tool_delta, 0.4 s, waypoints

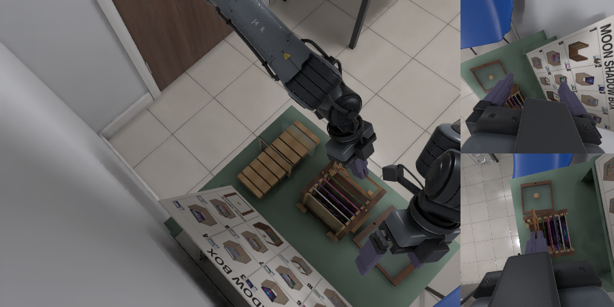R 205 825 272, 34 87 -36, -73 0 -68, 2. L 202 689 64, -24 89 -39, -94 -31 -12, 94. Base. Camera 1039, -10 93 37, 99 10 0

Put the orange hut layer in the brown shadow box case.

R472501549500500500498 L500500500 B500500500
